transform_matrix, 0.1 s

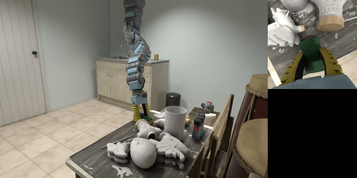R 199 -539 761, 22 -26 -94, -76 -65 0, 42. Base. Camera 187 -1357 1150, -5 96 -26, 100 5 2
matrix: 0.615 -0.756 0.223 0.199 -0.711 -0.654 -0.259 -0.539 0.341 0.001 -0.940 0.761; gripper: 0.042
base: 0.000 0.000 0.000

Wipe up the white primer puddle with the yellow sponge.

matrix: 0.617 -0.755 0.223 0.204 -0.711 -0.656 -0.255 -0.531 0.339 -0.001 -0.941 0.760; gripper: 0.039
